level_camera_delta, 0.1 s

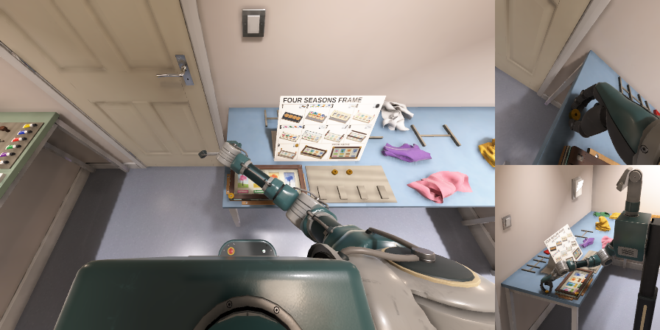R -84 699 416, 0 100 1, -1 -1 100, 20, tips 15 29 125, 23 63 125, 6 65 125, -10 40 66, -21 39 59. Base. Head 0 62. Camera 1495, 0 88 47, 100 0 0

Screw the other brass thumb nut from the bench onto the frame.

R500497500500500500482t501512496i499495498m500495498r500500497l500500497 B500500500
